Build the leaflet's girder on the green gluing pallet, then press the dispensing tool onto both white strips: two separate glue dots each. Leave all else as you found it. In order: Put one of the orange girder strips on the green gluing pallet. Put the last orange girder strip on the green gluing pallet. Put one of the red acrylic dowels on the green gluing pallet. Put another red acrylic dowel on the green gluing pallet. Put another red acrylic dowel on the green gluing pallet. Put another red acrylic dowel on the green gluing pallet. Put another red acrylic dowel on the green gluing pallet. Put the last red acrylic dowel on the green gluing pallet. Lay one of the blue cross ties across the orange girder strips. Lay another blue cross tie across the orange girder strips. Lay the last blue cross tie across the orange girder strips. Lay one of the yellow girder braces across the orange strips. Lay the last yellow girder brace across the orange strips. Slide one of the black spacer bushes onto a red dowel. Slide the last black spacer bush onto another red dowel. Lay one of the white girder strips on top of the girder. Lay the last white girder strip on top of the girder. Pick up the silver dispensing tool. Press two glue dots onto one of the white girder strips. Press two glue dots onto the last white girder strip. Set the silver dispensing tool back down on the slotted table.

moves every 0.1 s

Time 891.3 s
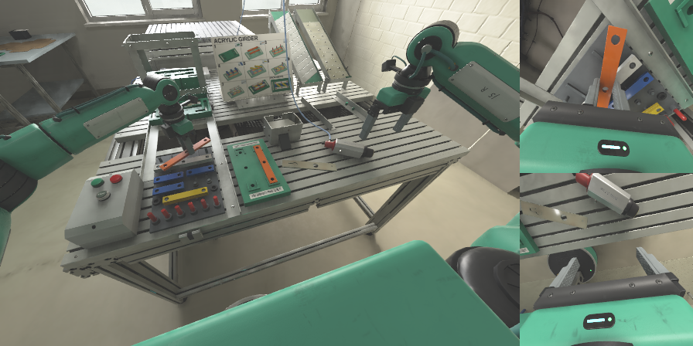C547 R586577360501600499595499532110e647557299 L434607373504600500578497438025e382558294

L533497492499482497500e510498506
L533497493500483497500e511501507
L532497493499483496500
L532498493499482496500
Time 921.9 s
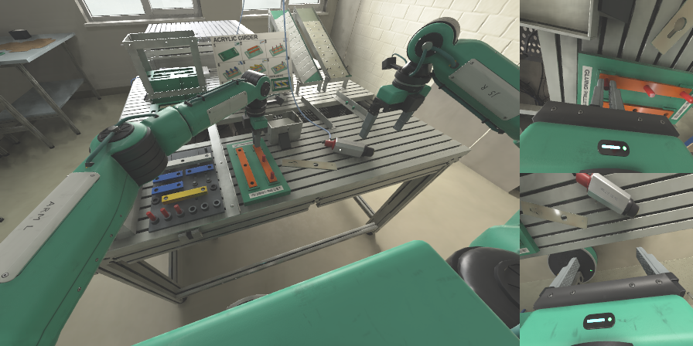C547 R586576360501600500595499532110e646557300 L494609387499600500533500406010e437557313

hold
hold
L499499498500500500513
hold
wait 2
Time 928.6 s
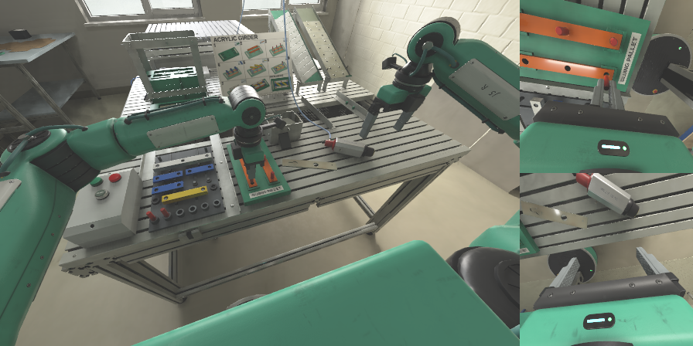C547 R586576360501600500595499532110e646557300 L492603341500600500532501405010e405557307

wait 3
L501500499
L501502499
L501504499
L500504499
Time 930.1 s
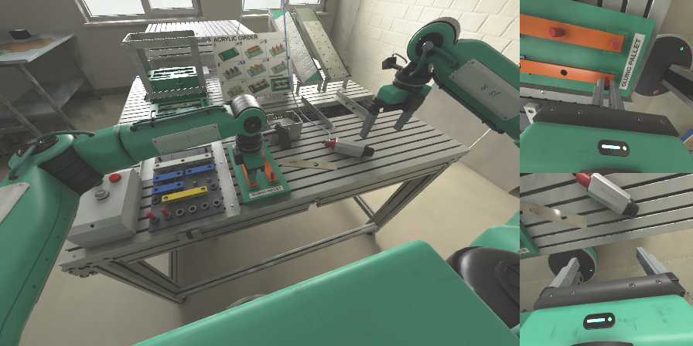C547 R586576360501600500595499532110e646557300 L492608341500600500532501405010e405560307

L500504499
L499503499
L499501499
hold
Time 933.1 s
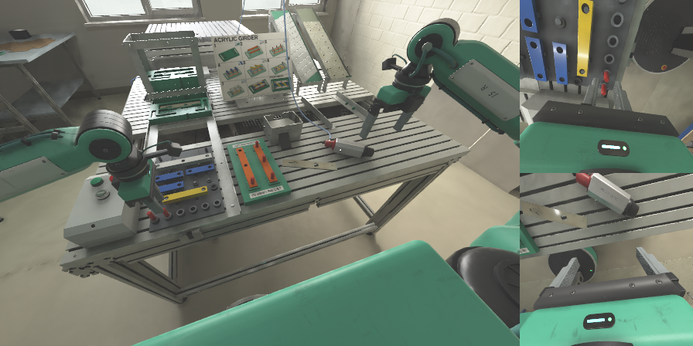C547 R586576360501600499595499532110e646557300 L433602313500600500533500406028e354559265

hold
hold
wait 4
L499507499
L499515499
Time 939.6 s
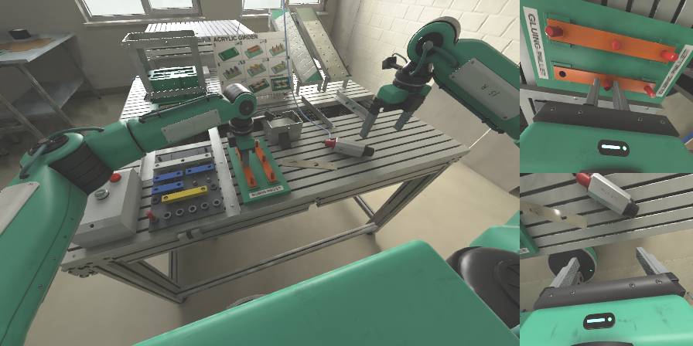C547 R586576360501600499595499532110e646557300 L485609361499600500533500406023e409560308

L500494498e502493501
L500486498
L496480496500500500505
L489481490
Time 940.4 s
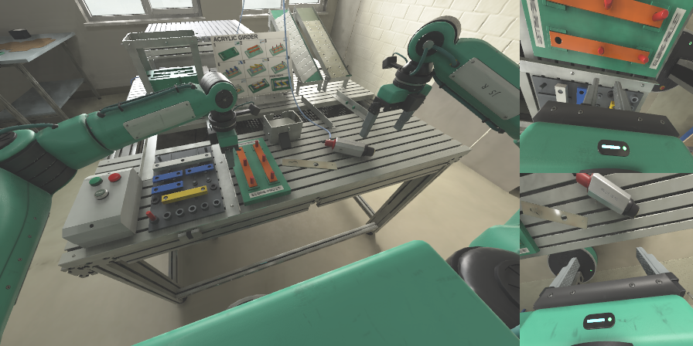C547 R586576360501600500595499532110e646557300 L472599351499600500533500406028e394555302

L457495463e453498473
L456496463500500500500e454499470
L456497462e457501468
L456499462
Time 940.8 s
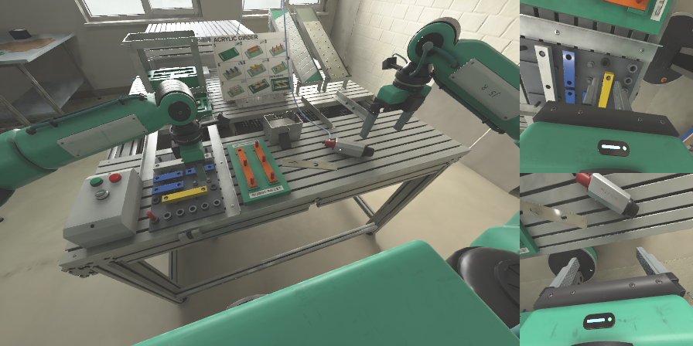C547 R586576360501600499595499532110e646557300 L454598335499600501533501406028e374556289

L456500463
L456501463
L457502464
L459503465499501499500
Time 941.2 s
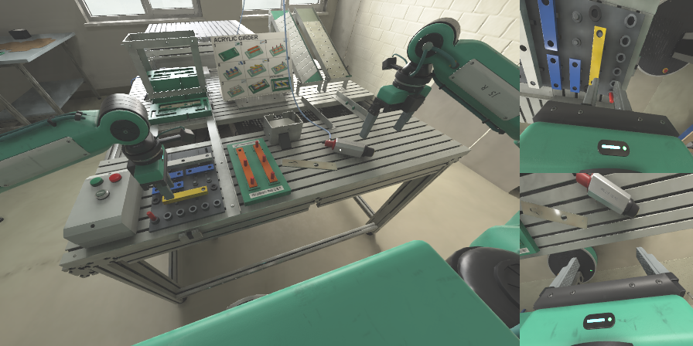C547 R586576360501600499595499532110e646557300 L436598320499600501533501406028e358557271

L465506470
L475507479500500500500
L486506488e491500483
L494503494
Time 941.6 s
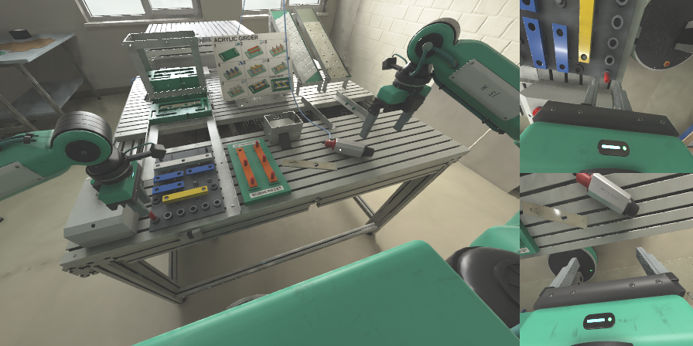C547 R586576360501600500595499532110e646557300 L425601310500600501533500406028e350559257

hold
hold
hold
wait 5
L500508499
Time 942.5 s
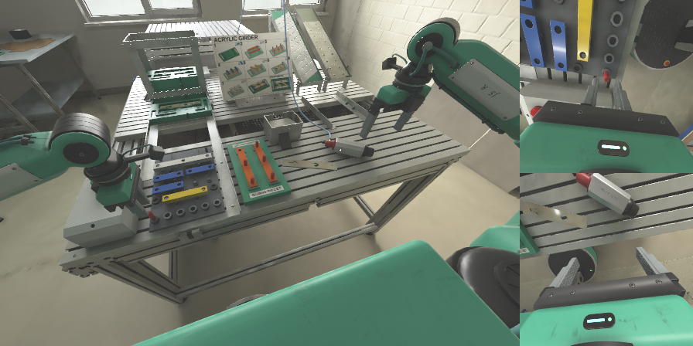C547 R586576360501600500595499532110e646557300 L425601310500600500533500406028e349559256

L500516500500500501500
L500519500
L500517499500500500500
L500510498
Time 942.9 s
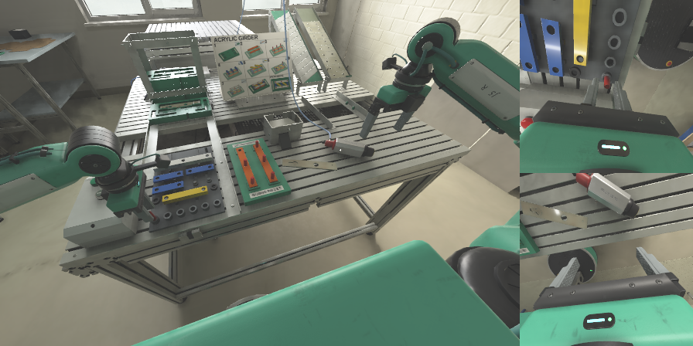C547 R586576360501600500595499532110e646557300 L425609310499600500533500405028e350562256

hold
hold
L499499500500500500472
hold
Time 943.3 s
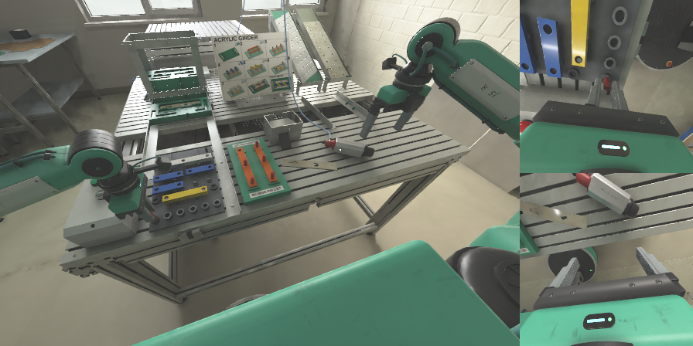C547 R586576360501600500595499532110e646557300 L425610310499600500533500405011e350563256

hold
hold
L500498499
L500491498
L501484499
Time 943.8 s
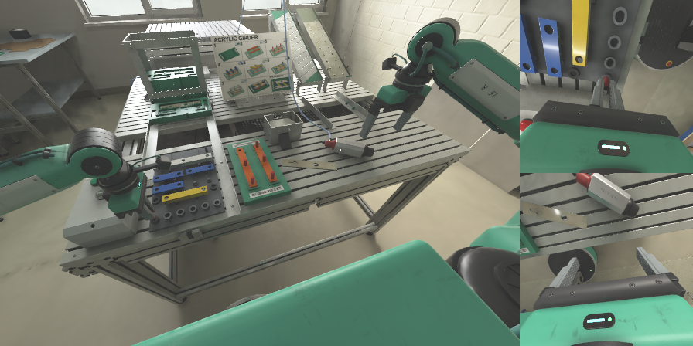C547 R586576360501600500595499532110e646557300 L425609310499600500533500405010e350562256

L504482504
L509483512
L519486525
L528489536
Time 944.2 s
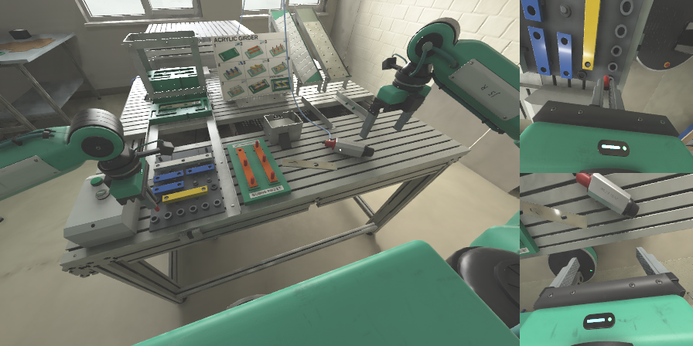C547 R586576361501600500595499532110e646557300 L430601316499600500533500406010e354559264

L532492541e531492544
L534494543
L534495544
L534496544501500499500
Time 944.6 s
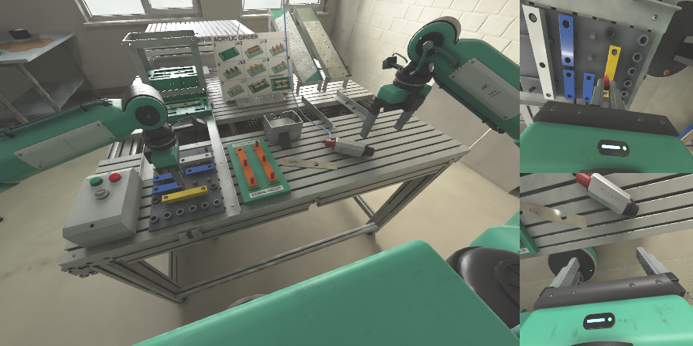C547 R586576360501600500595499532110e646557300 L442599332499600499533499405010e368556283

L534497544
L534498544
L534499544
L534499544e547495528
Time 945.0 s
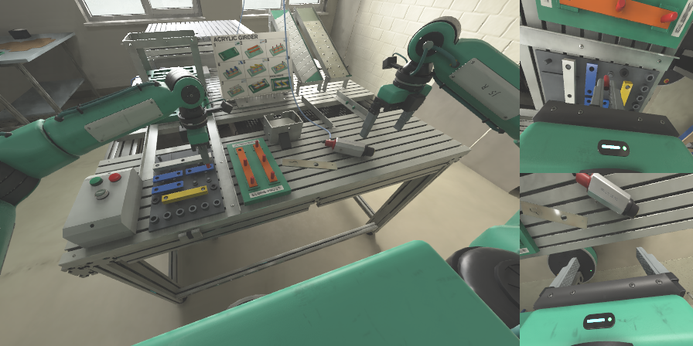C547 R586576360501600500595499532110e646557300 L458598354500600499533499406010e386556297

L534500545e550494526
L534501544e552496523
L532504542e552499519
L529506538502500499500e549500515
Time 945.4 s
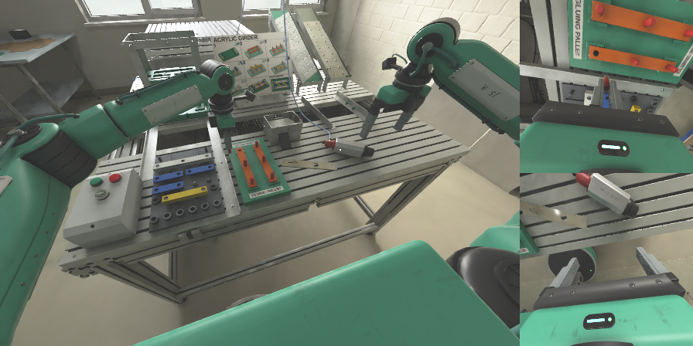C547 R586576360501600500595499532110e646557300 L472599373499600499533499405010e407554307

L520508527
L510509514
L502506505
hold
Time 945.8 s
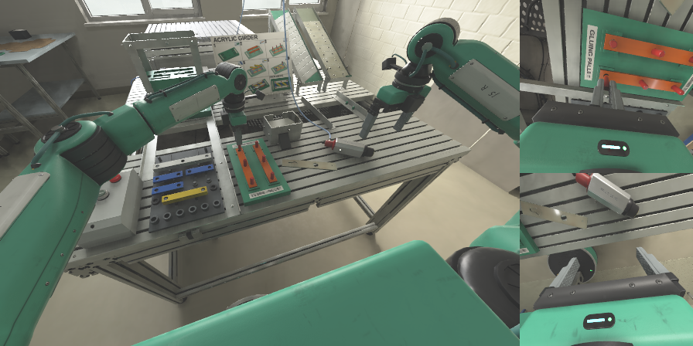C547 R586576360501600500595499532110e646557300 L478603381500600500533500405010e417555310

L499499499
hold
hold
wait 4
L499501498499500501500
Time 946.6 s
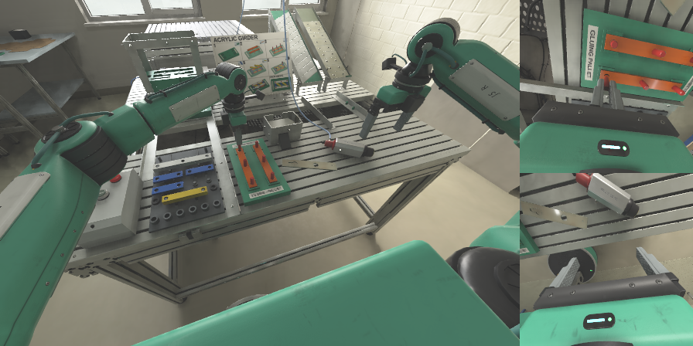C547 R586576360501600500595499532110e646557300 L478603382500600500533500405010e417555310

L499502498
L499504498
L499504499
L499504499
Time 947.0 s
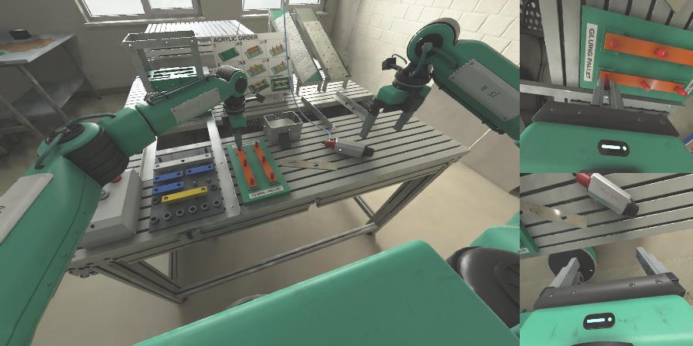C547 R586576360501600500595499532110e646557300 L478605381499600499533499405010e418556310

L500504499
L500504498
L499504498
L499504499
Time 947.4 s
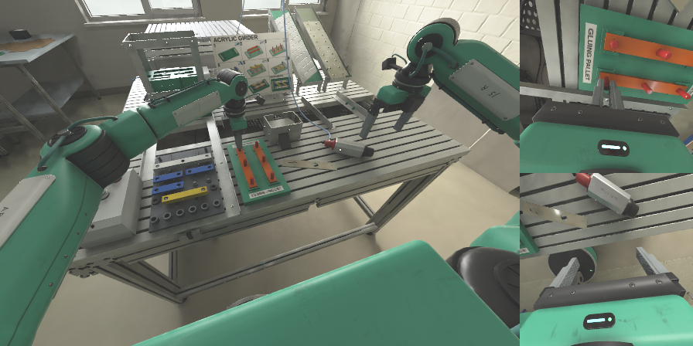C547 R586576360501600500595499532110e646557300 L478607381499600499533500405010e418557310

L499504499
L499504499
L499504499
L499504499
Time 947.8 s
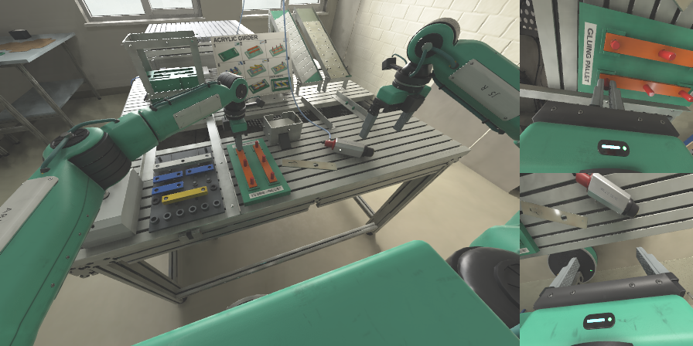C547 R586576360501600500595499532110e646557300 L478609381499600499533499405010e418558310

L499503499
hold
hold
L499499499
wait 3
L499499499500500500513
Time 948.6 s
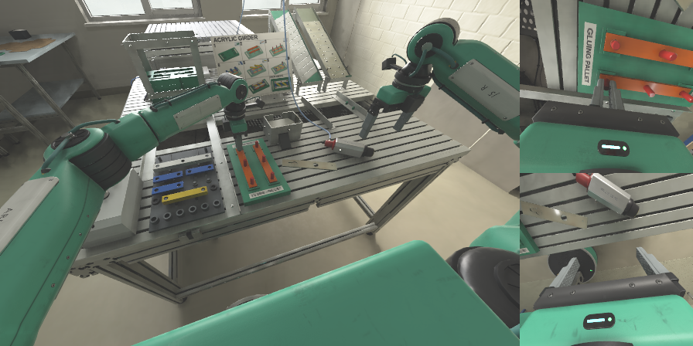C547 R586576360501600500595499532110e646557300 L478610381499600499533499405010e418559310

hold
hold
hold
L500496498
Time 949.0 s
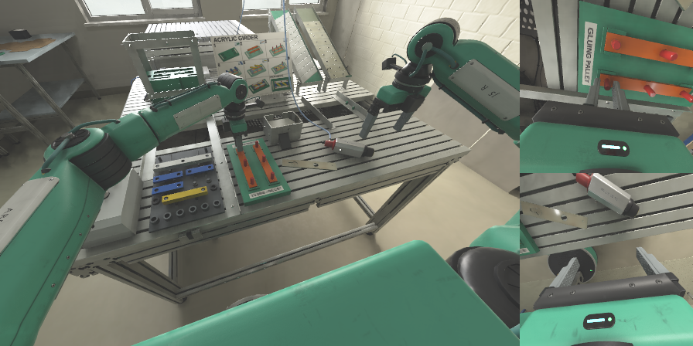C547 R586576360501600500595499532110e646557300 L478610381499600499533499405023e418559310

L500489498501500500500
L497483497501500500518
L491482493
L482485486
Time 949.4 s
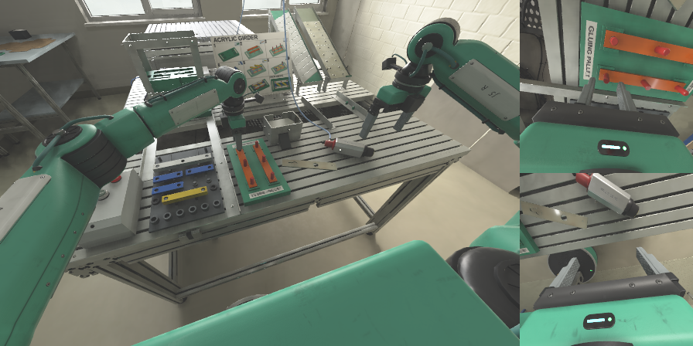C547 R586576360501600500595499532110e646557300 L476604380499600500533500405041e415556310

L469491478
L459496471e451502484
L455501468e449502480
L456504467500501500500
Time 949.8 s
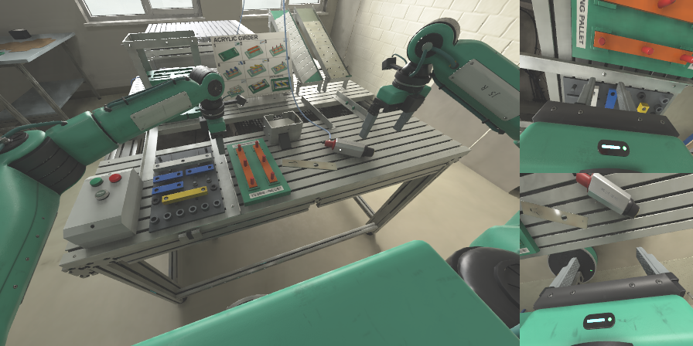C547 R586576360501600500595499532110e646557300 L461602369499600500533501405041e396556303

L458509468
L464513473
L475515482499500499500
L486513490
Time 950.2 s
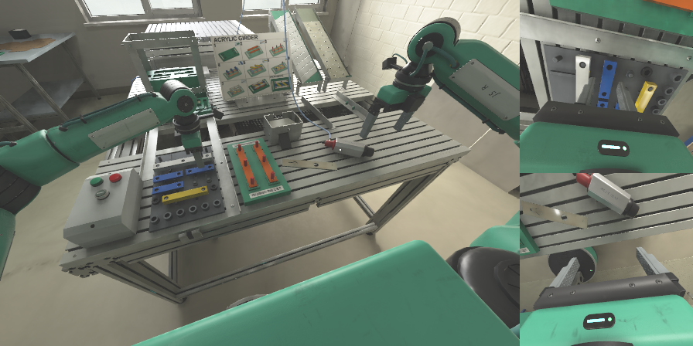C547 R586576360501600500595499532110e646557300 L447607359500600500532500405041e380561293

L494507495
hold
hold
L500499499
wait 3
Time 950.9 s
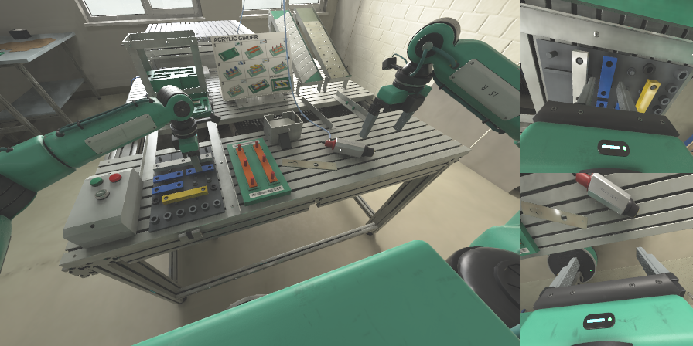C547 R586576360501600500595499532110e646557300 L446609358500600500532500405041e379562292

L499505499500500501500
L499511499501500502500
L499513499
L499511499
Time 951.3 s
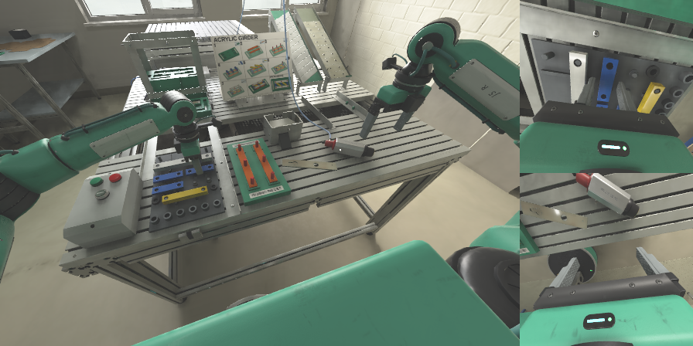C547 R586576360501600500595499532110e646557300 L446612358499600500532501405041e379563292

L499506499
hold
hold
L500499499500500500460
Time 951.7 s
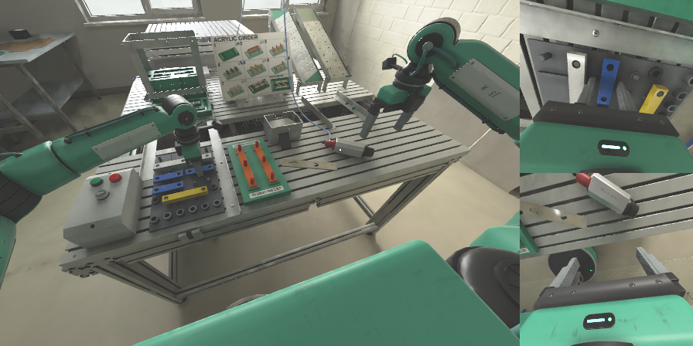C547 R586576360501600500595499532110e646557300 L445615358498600500532501405041e379564292

hold
hold
hold
L499496499
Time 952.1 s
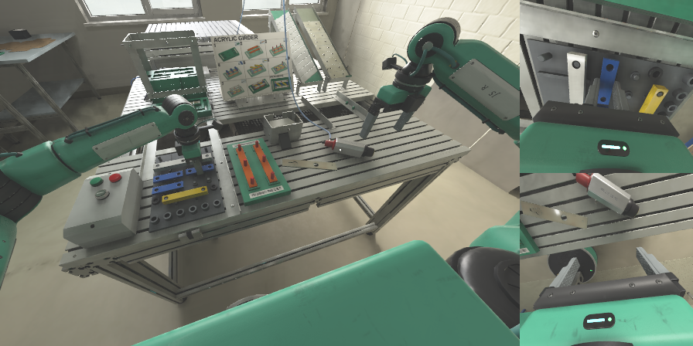C547 R586576360501600500595499532110e646557300 L446615358498600500532501405025e379564292

L499489499
L503482497
L510478495e507487506
L521478493e512488509
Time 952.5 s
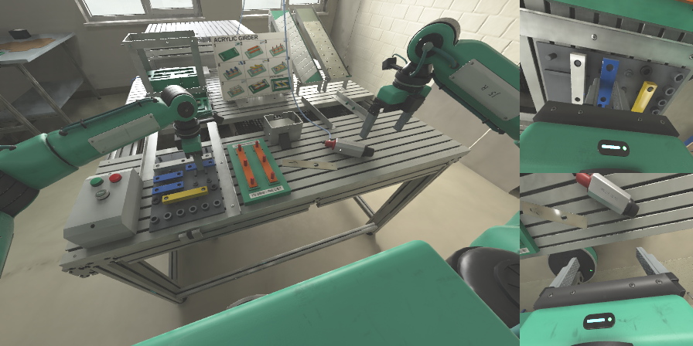C547 R586576360501600500595499532110e646557300 L449608357498600501532501405025e380561293

L533480490e519491513
Re499501502 L542485487500501500500e524493516
L546488486500501499500e528494517
L547491486499501499500e529498516
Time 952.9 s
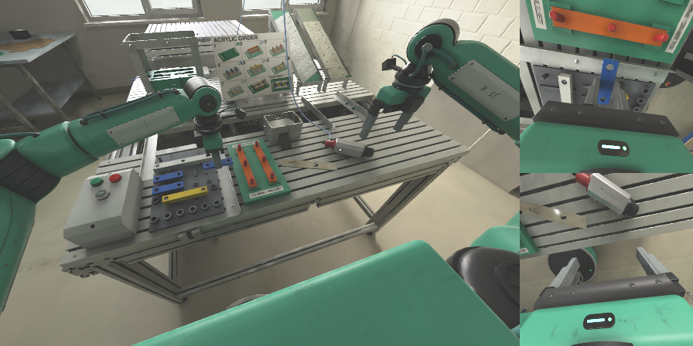C547 R586577360501600499595499532110e646557300 L467602352499600500531501405025e389558299

L546492486e531496516
L547494486
L547496486500501499500
L545499486
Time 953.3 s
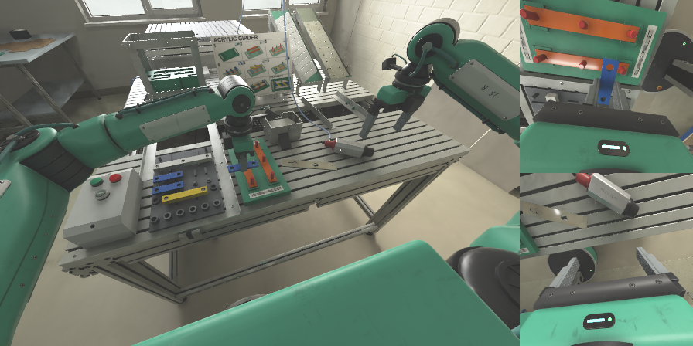C547 R586576360501600500595499532110e646557300 L488600347499600500530500405025e403556306

L541502487
L531505490
L518508494
L507507497
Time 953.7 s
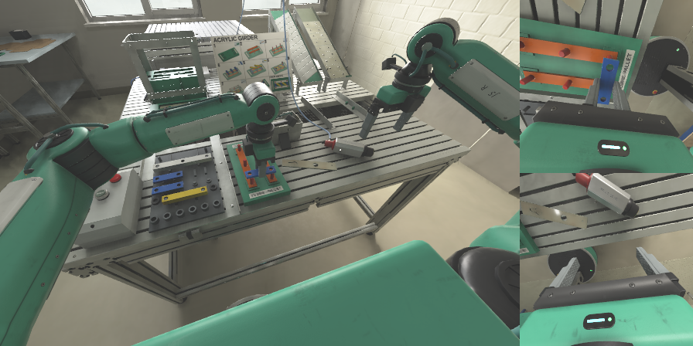C547 R586576360501600500595499532110e646557300 L499602344499600500530500405025e413558309

hold
hold
hold
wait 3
L500500499
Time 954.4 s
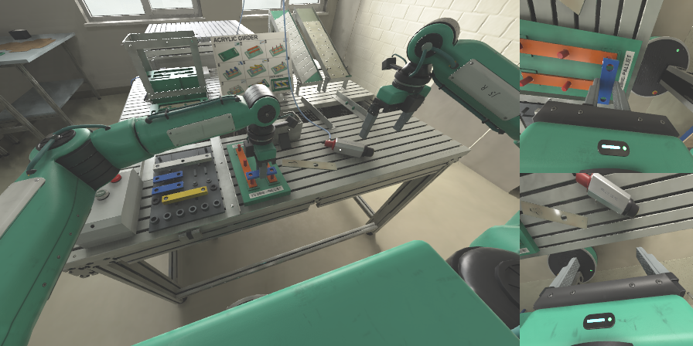C547 R586576360501600500595499532110e646557300 L500603344500600500530500404025e413558309

L502501499501499501500
L502503499501498501500
L501503499
L499504499
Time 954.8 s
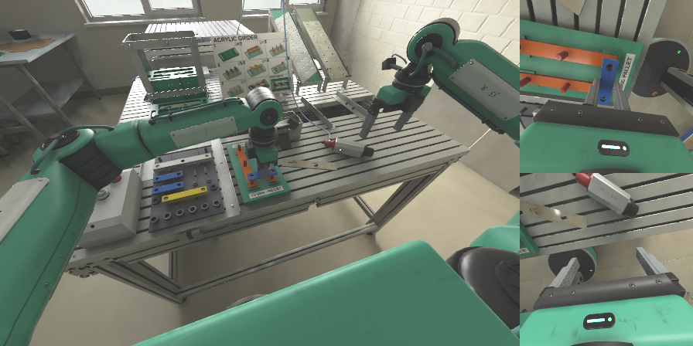C547 R586576360501600500595499532110e646557300 L500605344499600501531501405025e414559310

L499504499
L499504499
L500504499
L500504499
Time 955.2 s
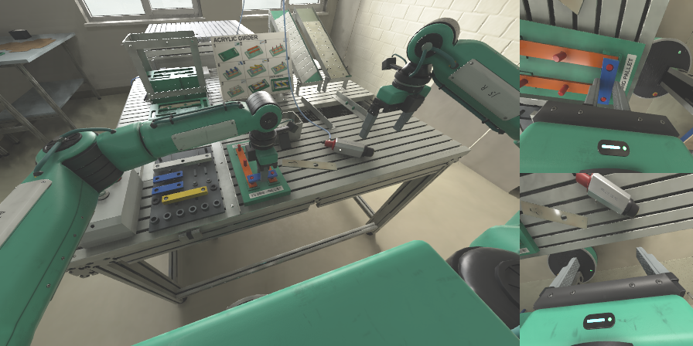C547 R586576360501600500595499532110e646557300 L500607344499600501531501405025e414560309

L499504499
L499504499
L499504499
L500504498
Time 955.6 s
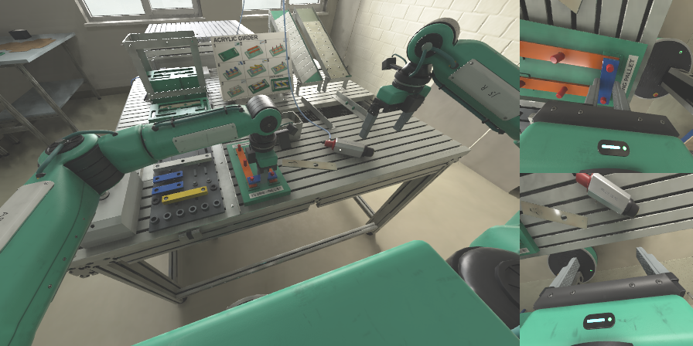C547 R586576360501600500595499532110e646557300 L500609344499600501531501405025e414561309

L500504498
L499504499
L499504499
L499503499
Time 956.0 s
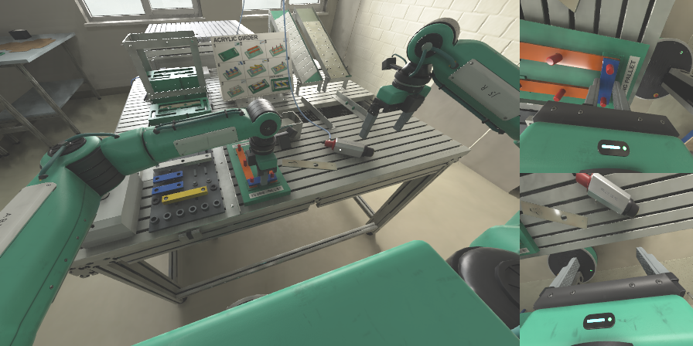C547 R586576360501600500595499532110e646557300 L500611344499600501531501405025e414562309

hold
hold
L500499499500500500512
hold
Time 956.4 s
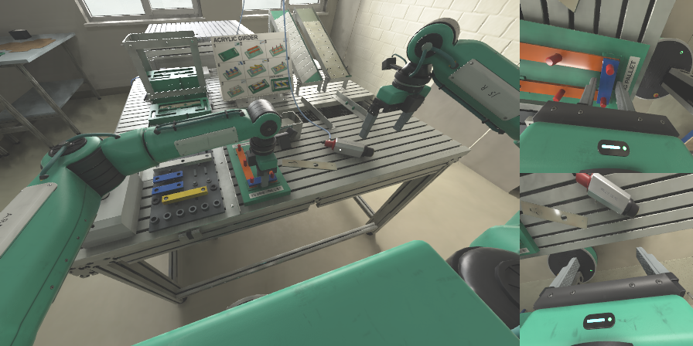C547 R586576360501600500595499532110e646557300 L500611344499600500531501405037e414563309

hold
L499499499
L499498499
L498491499
L495484498500500500504e498490500
L483479497e486486497
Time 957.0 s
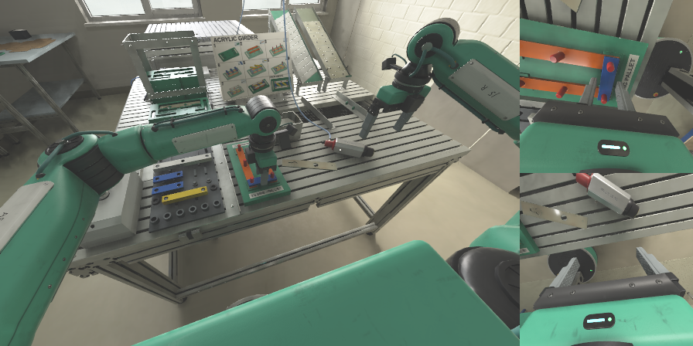C547 R586577360501600499595499532110e646557300 L499608344499600500531501405039e413561309

L469478496
L457482496500500499500
L450487496
L448492495
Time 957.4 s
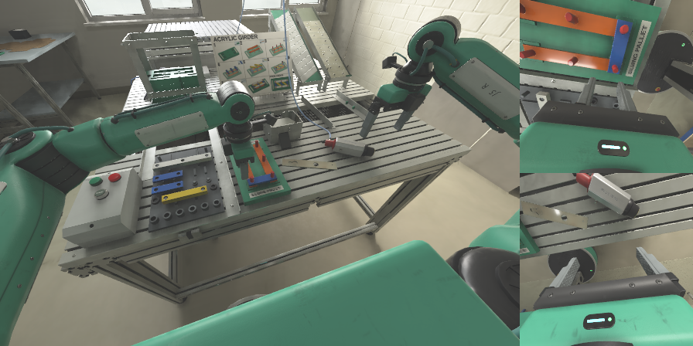C547 R586576360501600500595499532110e646557300 L486601343500600501531501405041e398557304

L449494494
L449497494e459498477
L448499495
L447500496
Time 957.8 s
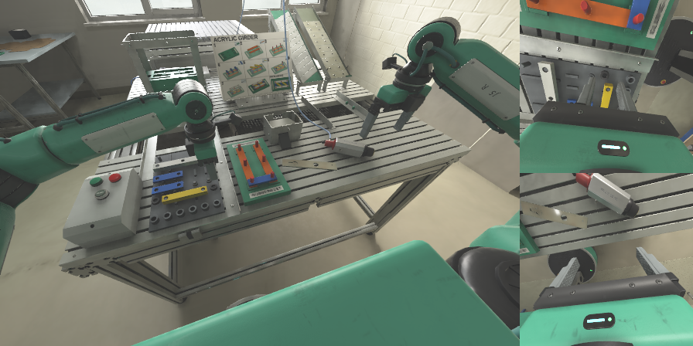C547 R586576360501600499595499532110e646557300 L461599340500600501531501405041e381557294

L447503495
L448505495
L449507495
L453511496500500500500
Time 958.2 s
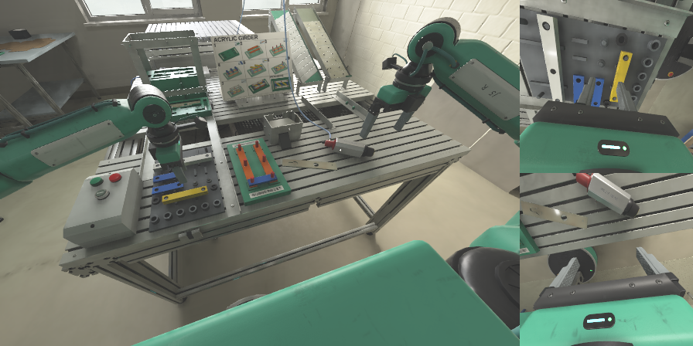C547 R586576360501600500595499532110e646557300 L439602338500600500531500405041e366559281

L458515496e477507473
Re499501503 L471517497500499500500e485506481
L484515498e492504490
Re498503503 L493510499e497506496
